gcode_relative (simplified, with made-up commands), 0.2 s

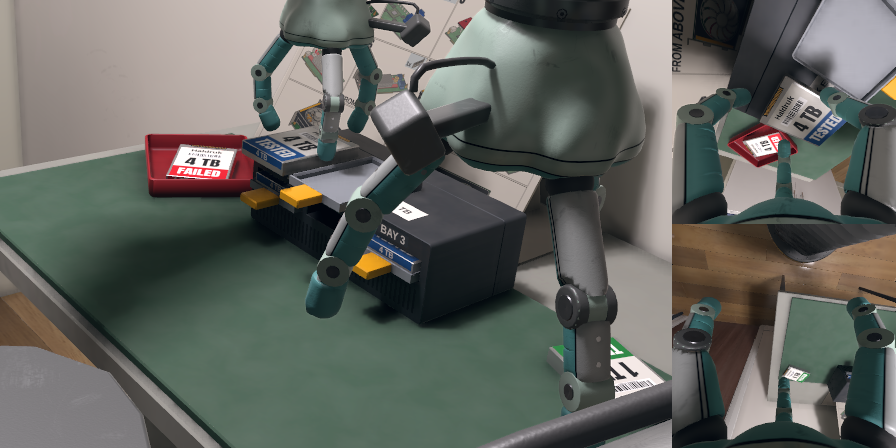R 382 40 216, 0 0 -100, 0 100 0, 142, tips 0 -82 147, 71 41 147, -71 41 147. L 466 575 116, 0 0 -100, -14 -99 0, 86, tips 0 53 147, 43 -24 146, -43 -25 147. Camera 168 -309 448, 31 85 -43, 95 -31 9

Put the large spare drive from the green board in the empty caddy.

T1 G91 G1 X0.0 Y0.1 Z0.0
T2 G91 G1 X-2.3 Y-2.3 Z-1.3 A0.0 B0.0 C0.0 S84.1
T2 M100 (thumb) 0.0 -1.1 0.1
